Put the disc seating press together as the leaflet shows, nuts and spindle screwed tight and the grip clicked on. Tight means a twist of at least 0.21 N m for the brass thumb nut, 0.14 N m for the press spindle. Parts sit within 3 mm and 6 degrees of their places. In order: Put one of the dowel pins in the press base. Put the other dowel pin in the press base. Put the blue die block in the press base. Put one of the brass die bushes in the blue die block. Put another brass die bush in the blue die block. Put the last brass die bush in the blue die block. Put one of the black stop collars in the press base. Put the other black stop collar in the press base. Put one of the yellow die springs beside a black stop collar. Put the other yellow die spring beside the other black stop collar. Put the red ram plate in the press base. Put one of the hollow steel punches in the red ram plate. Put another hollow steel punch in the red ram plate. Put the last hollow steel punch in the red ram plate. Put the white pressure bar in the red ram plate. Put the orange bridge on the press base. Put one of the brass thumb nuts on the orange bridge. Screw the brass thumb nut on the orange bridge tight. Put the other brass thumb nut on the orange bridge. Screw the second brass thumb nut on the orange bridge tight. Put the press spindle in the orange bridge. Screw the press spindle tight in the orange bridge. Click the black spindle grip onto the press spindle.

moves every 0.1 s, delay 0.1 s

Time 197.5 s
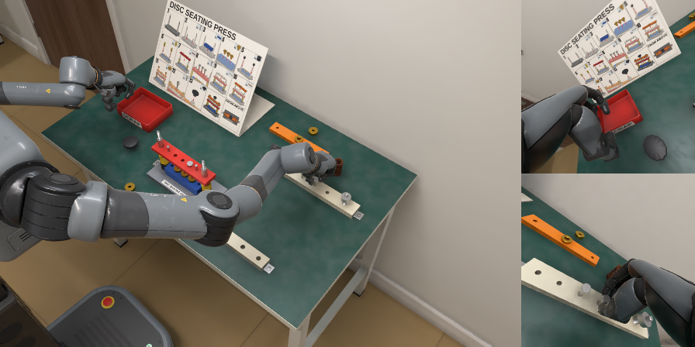C552 R541795475501600500573500568011t517532624i525560625m506558625r487540566e476714388 L393772531499600500452500412019t517478608i526430609m506456575r487460567e291727494

Rt501507498m500498499r500500497
Rt501508498i500495499m500497499r500500497
Rr500500497
Ri499494498m500496498r500500497
R500496500t501509498r500500497
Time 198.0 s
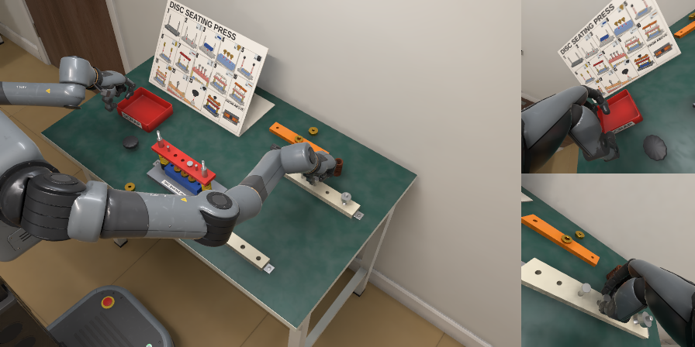C552 R541795475501600500573500569011t517532623i525560625m506559624r487540561e476714388 L393772531499600500452500412019t517478608i526430609m506456575r487460567e291727494

R500489500
R497481500r500501498
R491475500500499500500r500501498
R481473500500498500500t501510497i499494498
R468474501500497500500t502512496i499493498m500496498r500501499
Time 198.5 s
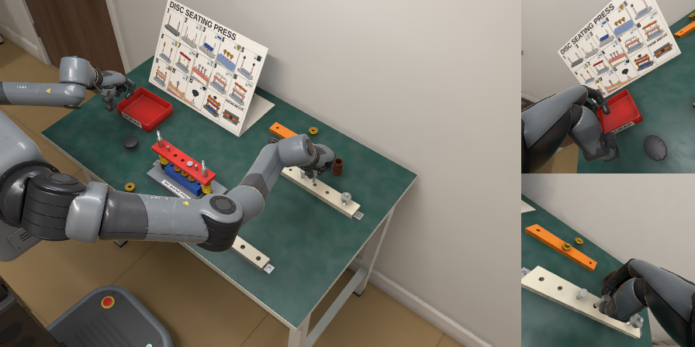C552 R538786475501600500572499569010t517532624i525559625m506558624r487541558e478711384 L393772531499600500452500412019t517478608i526430609m506456575r487460567e291727494

R459477502500497500500
R454480503499497501500t502511497r500502499e503489479
R453481503499496501500e503489484
R453482503500496501500
R453483502500496501500
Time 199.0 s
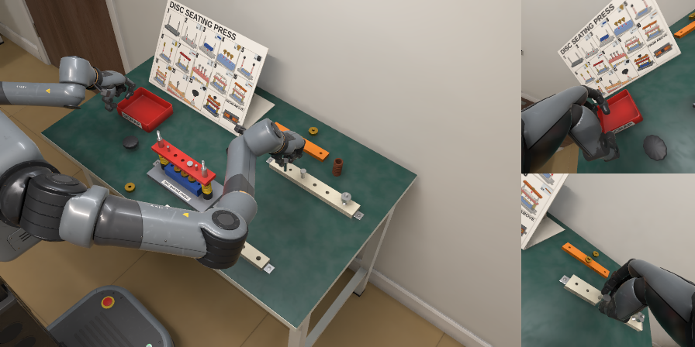C552 R515774476502600500568499573010t517533623i525560625m506558624r486543556e481706372 L393772531499600500452500412019t517478608i526430609m506456575r487460567e291727494

R452483503499496501500
R452483503499495501500
R452484503500495501500
R452486503500496501500e501497500
R451487502499496500500
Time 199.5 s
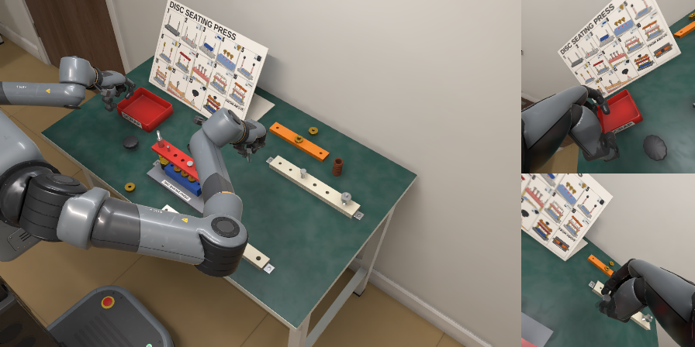C552 R489765477501600501562499579010t517533623i525560625m506558624r486543556e481704367 L393772531499600500452500412019t517478608i526430609m506456575r487460567e291727494

R451487502499495500500
R451488503500495501500
R452490504500496501500
R453494503500497500500
R456498503500497500500
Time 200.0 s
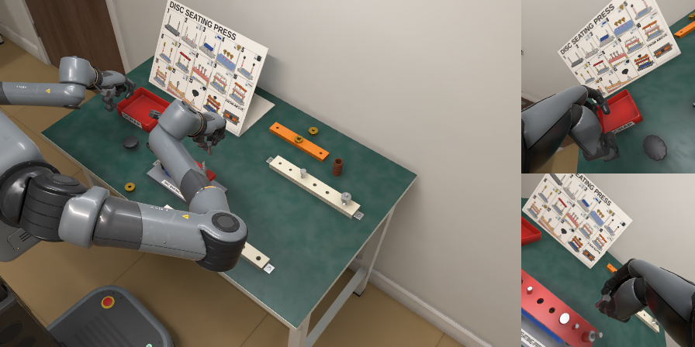C552 R460759478501600501555499583010t517533623i525560625m506558624r486543556e480707372 L393772531499600500452500412019t517478608i526430609m506456575r487460567e291727494

R460503502499497501500e497509516
R469508502
R479513501500499500500
R488514500
R495511500
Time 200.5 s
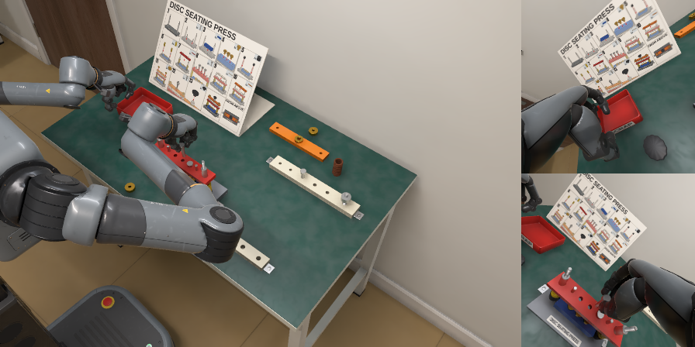C552 R446763479501600500553499585010t517533623i525560625m506558624r486543556e478713378 L393772531499600500452500412019t517478608i526430609m506456575r487460567e291727494

R499508500
hold
R500501500
Rt501511497i499492497m500497499
hold
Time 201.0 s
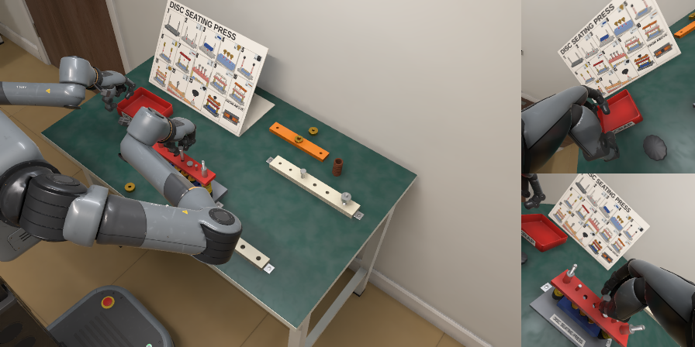C552 R445766479501600500553499585010t517533623i525560625m506558624r486543556e477714378 L393772531499600500452500412019t517478608i526430609m506456575r487460567e291727494

R501500500
hold
R500501500501500501500
R500502500502500502500
R500502500503500502500
